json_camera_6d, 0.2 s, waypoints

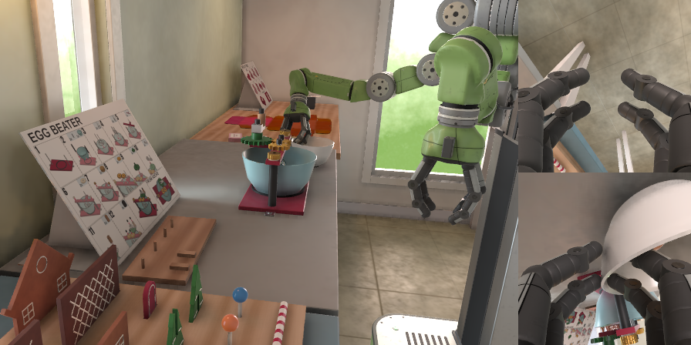R 124 -107 1575, -12 94 -31, 91 -2 -41, 8, tips 19 -9 146, 18 15 146, -18 10 147, -18 -10 146. L 313 64 762, -3 95 31, 83 19 -52, 29, tips 19 22 147, 18 -22 147, -18 -22 147, -18 22 146. Base. Camera 1269, 3 -95 -31
{"right": {"position": [0.124, -0.107, 1.575], "rotation": [0.395, 0.330, 0.857, 0.910, -0.016, -0.414], "gripper": 0.008, "thumb": [0.019, -0.009, 0.146], "index": [0.018, 0.015, 0.146], "middle": [-0.018, 0.010, 0.147], "ring": [-0.018, -0.010, 0.146]}, "left": {"position": [0.313, 0.064, 0.762], "rotation": [0.550, -0.244, 0.799, 0.835, 0.191, -0.516], "gripper": 0.029, "thumb": [0.019, 0.022, 0.147], "index": [0.018, -0.022, 0.147], "middle": [-0.018, -0.022, 0.147], "ring": [-0.018, 0.022, 0.146]}, "base": [0.000, 0.000, 0.000]}

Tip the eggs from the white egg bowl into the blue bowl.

{"right": {"position": [0.124, -0.107, 1.576], "rotation": [0.395, 0.330, 0.857, 0.910, -0.016, -0.414], "gripper": 0.005, "thumb": [0.019, -0.005, 0.146], "index": [0.018, 0.016, 0.147], "middle": [-0.018, 0.010, 0.146], "ring": [-0.018, -0.006, 0.146]}, "left": {"position": [0.313, 0.064, 0.763], "rotation": [0.550, -0.244, 0.799, 0.835, 0.192, -0.516], "gripper": 0.029, "thumb": [0.019, 0.022, 0.147], "index": [0.018, -0.021, 0.147], "middle": [-0.018, -0.021, 0.146], "ring": [-0.018, 0.022, 0.146]}, "base": [0.000, 0.000, 0.000]}
